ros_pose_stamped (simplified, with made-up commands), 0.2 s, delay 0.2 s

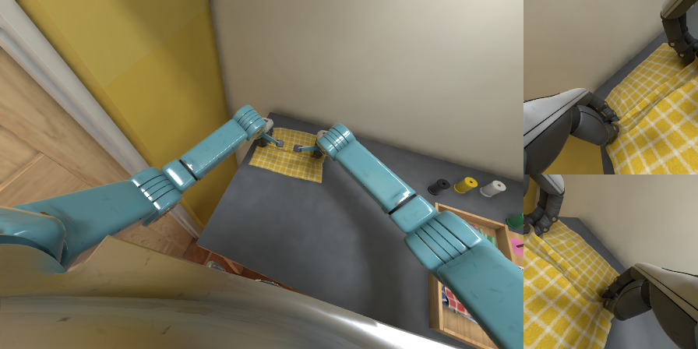R 597 -46 795, 1 0 -100, 100 0 1, 0, tips 14 46 121, 22 54 124, 4 54 123. L 600 141 795, 1 0 -100, -100 0 -1, 0, tips 16 -46 121, 24 -56 124, 4 -55 124. Base. Camera 128 19 1366, 51 15 -85, 27 -96 0
right_pose: {position: {x: 0.5967, y: -0.0459, z: 0.7950}, orientation: {x: 0.707, y: 0.707, z: 0.005, w: 0.005}}
right_gripper: {position: 0.0000}
right_thumb: {thumb_x: 0.0138, thumb_y: 0.0458, thumb_z: 0.1212}
right_index: {index_x: 0.0219, index_y: 0.0538, index_z: 0.1239}
right_middle: {middle_x: 0.0042, middle_y: 0.0544, middle_z: 0.1233}
left_pose: {position: {x: 0.6002, y: 0.1406, z: 0.7945}, orientation: {x: -0.707, y: 0.707, z: -0.005, w: 0.004}}
left_gripper: {position: 0.0000}
left_thumb: {thumb_x: 0.0155, thumb_y: -0.0461, thumb_z: 0.1213}
left_index: {index_x: 0.0237, index_y: -0.0560, index_z: 0.1242}
left_middle: {middle_x: 0.0039, middle_y: -0.0546, middle_z: 0.1236}
base: {forward: 0.0000, left: 0.0000, turn_left: 0.000}

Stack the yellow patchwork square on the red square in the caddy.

right_pose: {position: {x: 0.5971, y: -0.0474, z: 0.7971}, orientation: {x: 0.708, y: 0.706, z: 0.003, w: 0.006}}
right_thumb: {thumb_x: 0.0195, thumb_y: 0.0716, thumb_z: 0.1063}
right_index: {index_x: 0.0194, index_y: 0.0344, index_z: 0.1137}
right_middle: {middle_x: 0.0048, middle_y: 0.0459, middle_z: 0.1192}
left_pose: {position: {x: 0.5997, y: 0.1425, z: 0.7967}, orientation: {x: -0.708, y: 0.707, z: -0.004, w: 0.005}}
left_thumb: {thumb_x: 0.0197, thumb_y: -0.0723, thumb_z: 0.1064}
left_index: {index_x: 0.0193, index_y: -0.0347, index_z: 0.1145}
left_middle: {middle_x: 0.0048, middle_y: -0.0450, middle_z: 0.1196}
base: {forward: 0.0000, left: -0.0001, turn_left: 0.000}
